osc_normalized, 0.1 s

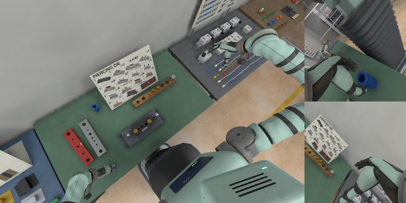R 376 -440 1304, 0 0 -100, 100 0 0, 81, tips 13 -10 103, 20 89 104, 5 90 105. L 290 303 932, 0 0 -100, 18 98 0, 52, tips 13 -7 104, 20 -71 105, 5 -71 105. Base. Camera 243 118 1844, 24 -28 -93, -61 -79 8

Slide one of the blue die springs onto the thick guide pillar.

[0.000, 0.000, 0.000, 0.000, 0.000, 0.000, -1.00, 0.000, 0.000, 0.000, 0.000, 0.000, 0.000, 0.000, 0.000, 0.000, 0.003, -0.001, -0.043, 0.000, 0.000, 0.000, -0.11, 0.000, -0.017, 0.000, 0.000, 0.007, 0.003, 0.000, 0.000, 0.000, 0.000, 0.000, 0.000]
